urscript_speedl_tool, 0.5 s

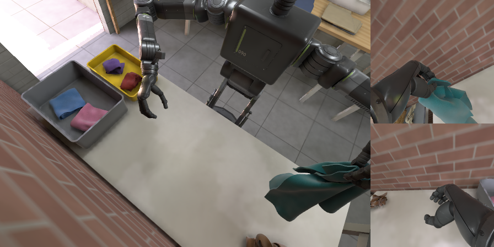R -57 618 343, 55 65 -52, -69 0 -72, 45, tips 15 19 124, 21 79 125, 4 79 125, -13 79 121, -28 81 109. L 393 372 68, -21 92 -32, 51 38 77, 1, tips 16 -43 122, 22 -59 125, 4 -59 125, -13 -56 122, -27 -55 109. Base. Camera 892, 6 90 42, 100 -7 0

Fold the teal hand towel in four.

speedl(in_tool([0.005, -0.012, -0.023, -0.11, 0.19, 0.07]), a=5) # right
rq_move(149) # right
set_thumb([0.000, 0.001, 0.001]) # right
set_index([0.000, -0.006, 0.000]) # right
set_middle([0.000, -0.003, 0.000]) # right
set_ring([0.000, -0.003, 0.000]) # right
set_little([0.000, -0.004, 0.000]) # right
speedl(in_tool([0.139, -0.026, -0.028, -0.03, -0.09, -0.25]), a=5) # left
rq_move(255) # left
set_thumb([0.000, 0.000, 0.000]) # left
set_index([0.000, 0.000, 0.000]) # left
set_middle([0.000, 0.000, 0.000]) # left
set_ring([0.000, 0.000, 0.000]) # left
set_little([0.000, 0.000, 0.000]) # left
set_base([0.000, 0.000, 0.000])
